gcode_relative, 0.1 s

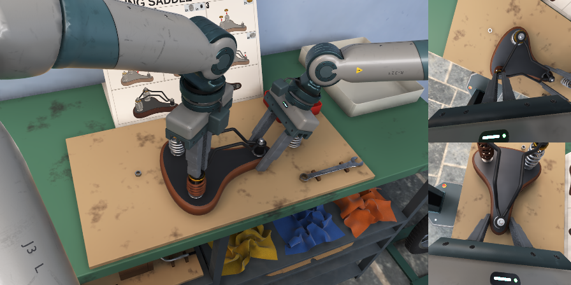R 578 -142 34, 0 42 -91, 100 0 0, 54. L 519 30 131, 0 0 -100, 58 -82 0, 12. Base. Camera 109 207 676, 61 -31 -73, -38 -92 8

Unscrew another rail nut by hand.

T1 G91 G1 X0.0 Y0.0 Z0.0 A0.0 B0.0 C0.0 S44.1
T2 G91 G1 X0.0 Y0.0 Z0.0 A0.0 B0.1 C6.5 S0.0
